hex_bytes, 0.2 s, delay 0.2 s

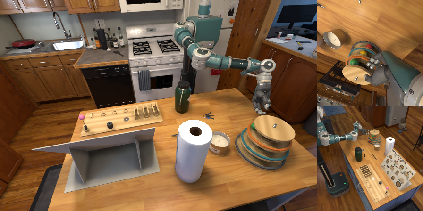R 493 482 526, -12 19 -97, 1 98 19, 26, tips 15 26 124, 23 68 125, 6 67 125, -10 41 64, -21 39 58. Base. Camera 667, -2 64 77, 100 4 0

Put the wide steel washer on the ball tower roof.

800800800800800800B8B800800800800800800800800800800800800800800800800800800
